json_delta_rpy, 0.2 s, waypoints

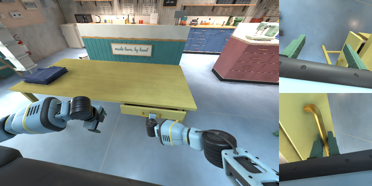R 611 -26 705, 81 -1 -59, -59 1 -81, 12. L 413 270 877, 25 -1 -97, 97 -1 25, 90. Base. Head 9 43. Camera 170 12 1368, 72 11 -68, 15 -99 0

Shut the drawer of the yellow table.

{"right": {"position": {"x": 14.2, "y": -0.8, "z": 5.4}, "rotation": {"roll": 0.3, "pitch": -0.7, "yaw": -0.6}, "grip": 0.08}, "left": {"position": {"x": 0.6, "y": 0.0, "z": -0.4}}, "base": {"forward": -0.1, "left": 0.0, "turn_left": 0.0}}
